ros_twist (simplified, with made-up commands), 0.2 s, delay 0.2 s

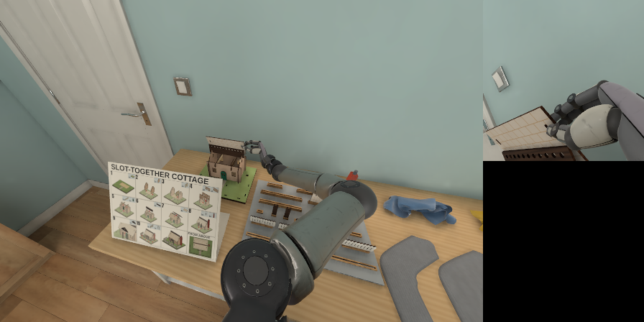R 218 -667 215, 100 -4 -4, -2 -93 36, 0, tips 13 33 104, 19 44 105, 6 44 105, -8 35 48. Base. Head -75 40. Camera 71 -85 631, 20 -74 -64, -96 -27 0

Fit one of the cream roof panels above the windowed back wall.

twist: {linear: {x: 0.001, y: -0.001, z: 0.008}, angular: {x: -0.01, y: -0.07, z: -0.01}}
gripper: {position: 0.000}
thumb: {thumb_x: 0.000, thumb_y: 0.000, thumb_z: 0.000}
index: {index_x: 0.000, index_y: 0.000, index_z: 0.000}
middle: {middle_x: 0.000, middle_y: 0.000, middle_z: 0.000}
ring: {ring_x: 0.000, ring_y: 0.000, ring_z: 0.000}
cmd_vel: {linear: {x: 0.000, y: 0.000}, angular: {z: 0.00}}
head: {pan: 0.00, tilt: 0.00}
